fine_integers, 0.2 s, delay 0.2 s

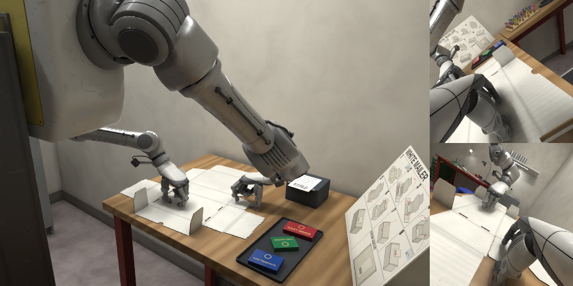R 596 -166 9, -12 24 -96, 1 97 24, 24, tips 15 23 122, 17 79 124, 7 47 81, -11 43 72. L 473 38 3, 0 -1 -100, 1 100 -1, 14, tips 16 -29 119, 18 -71 120, 7 -47 78, -11 -44 70. Base. Camera -362 -635 618, 80 49 -34, 53 -85 1
59634,-16644,895,149,-29975,-3698,2365,1519,2293,12171,1700,7851,12377,665,4706,8075,-1082,4342,7175,47253,3814,281,-99,-31410,232,1402,1635,-2871,11930,1825,-7074,12020,669,-4711,7829,-1062,-4378,7021,0,0,0

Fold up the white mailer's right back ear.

59634,-15346,1706,122,-29972,-3529,1345,1501,2265,12207,1701,7864,12382,665,4707,8085,-1081,4341,7191,47048,4011,-552,-61,-31407,170,2331,1462,-2320,12207,1667,-7735,12366,664,-4734,7794,-1061,-4377,6986,0,0,0
